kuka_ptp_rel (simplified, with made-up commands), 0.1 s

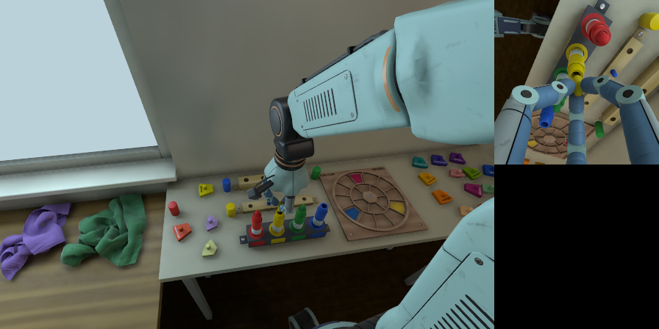R joints 10 -7 131 2 47 8, 289 -52 169, -1 0 -100, 94 -33 -1, 7, tips 0 -10 146, 12 7 146, -9 5 146. Torso joints 234. Base. Camera 45 173 661, 59 -32 -74, -47 -88 0

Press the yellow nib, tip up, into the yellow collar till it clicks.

GRIP(0.0)
